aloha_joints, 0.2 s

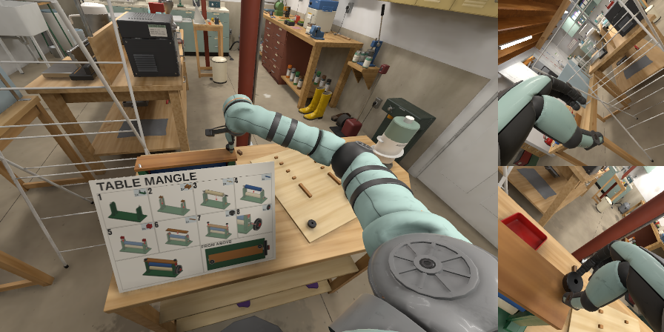R joints 60 57 -41 95 73 -102 95, 605 -287 186, 1 -1 -100, 93 -37 1, 18, tips 12 18 105, 13 60 105, 5 37 60. L joints 115 116 -101 124 -126 46 -143, 496 398 361, 39 0 -92, -92 0 -39, 46, tips 12 -10 105, 17 -69 106, 3 -69 105. Torso joints 231. Base. Head -31 37. Camera 140 -45 600, 59 -42 -69, -52 -85 7
[2.002, 2.018, -1.760, 2.164, -2.208, 0.795, -2.491, 0.57, 0.012, -0.010, 0.105, 0.017, -0.069, 0.106, 0.003, -0.069, 0.105, 1.048, 0.995, -0.723, 1.667, 1.271, -1.778, 1.666, 0.22, 0.012, 0.018, 0.105, 0.013, 0.060, 0.105, 0.005, 0.037, 0.060, 0.231, 0.000, 0.000, 0.000, -0.548, 0.649]

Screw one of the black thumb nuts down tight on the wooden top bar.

[2.001, 2.018, -1.760, 2.163, -2.207, 0.795, -2.491, 0.57, 0.012, -0.010, 0.105, 0.017, -0.069, 0.106, 0.003, -0.069, 0.105, 1.053, 0.988, -0.723, 1.665, 1.282, -1.774, 1.644, 0.20, 0.013, 0.019, 0.104, 0.013, 0.060, 0.105, 0.005, 0.036, 0.063, 0.231, 0.000, 0.000, 0.000, -0.547, 0.649]
